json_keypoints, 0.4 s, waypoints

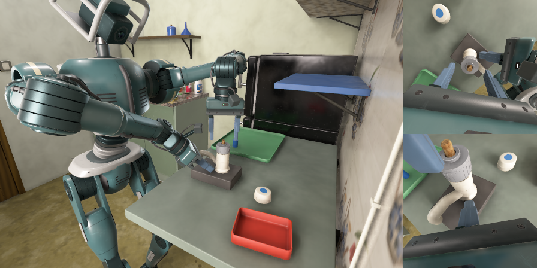R 385 120 950, 44 58 -68, 80 -60 1, 0. L 410 159 1060, 1 0 -100, -80 -60 -1, 66. Base. Camera 756 -373 1308, -59 72 -36, 77 64 0
{"right": {"points": [331.3, 50.2, 1031.2, 376.6, 126.3, 949.7, 392.6, 114.4, 949.8]}, "left": {"points": [408.8, 158.1, 1179.7, 375.4, 133.0, 1059.4, 443.9, 184.1, 1060.1]}, "base": [0.0, 0.0, 0.000]}

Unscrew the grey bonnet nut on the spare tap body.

{"right": {"points": [332.5, 50.5, 1018.4, 375.7, 124.8, 934.0, 392.0, 112.5, 934.1]}, "left": {"points": [411.2, 158.9, 1140.7, 377.6, 133.6, 1020.4, 446.2, 184.8, 1021.0]}, "base": [-0.5, 0.0, 0.000]}
